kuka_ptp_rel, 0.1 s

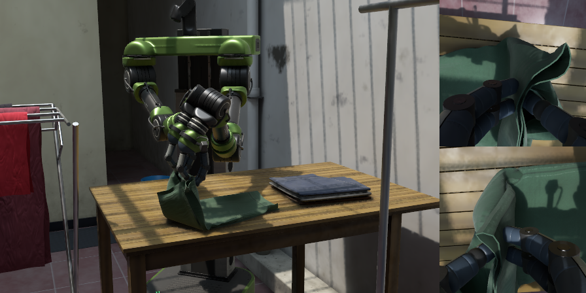R joints -47 58 62 -43 -114 -107, 577 211 952, -1 1 -100, -70 72 2, 0, tips 0 -20 144, 12 -2 145, -12 -2 145. L joints 13 48 82 34 -105 135, 704 311 952, -1 2 -100, 67 -74 -2, 0, tips 0 15 145, 12 -2 147, -12 -3 147. Torso joints 473. Base. Camera 2057 913 1328, -92 -35 -18, -36 93 -1

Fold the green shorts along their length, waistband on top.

R: PTP_REL {A1 -0.65, A2 0.23, A3 -0.35, A4 -0.46, A5 -0.01, A6 0.17}
R: GRIP(0.0)
L: PTP_REL {A1 0.74, A2 -0.14, A3 0.59, A4 0.90, A5 -0.62, A6 0.06}
L: GRIP(0.0)
